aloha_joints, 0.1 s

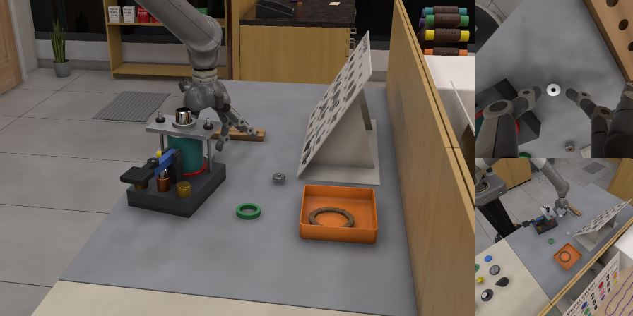R joints -48 56 -14 80 2 52 -30, 560 412 38, 1 1 -100, 71 71 1, 46, tips 0 -36 176, 30 125 157, 0 33 178, -30 123 159. Torso joints 854. Base. Camera 812 -893 625, -12 90 -42, 99 13 -2
[-0.842, 0.979, -0.237, 1.400, 0.042, 0.913, -0.517, 0.30, 0.000, -0.036, 0.176, 0.030, 0.125, 0.157, 0.000, 0.033, 0.178, -0.030, 0.123, 0.159, 0.854, 0.000, 0.000, 0.000]

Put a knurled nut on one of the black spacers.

[-0.839, 0.998, -0.231, 1.397, 0.050, 0.891, -0.511, 0.30, 0.000, -0.035, 0.176, 0.030, 0.125, 0.157, 0.000, 0.034, 0.178, -0.030, 0.125, 0.157, 0.854, 0.000, 0.000, 0.000]
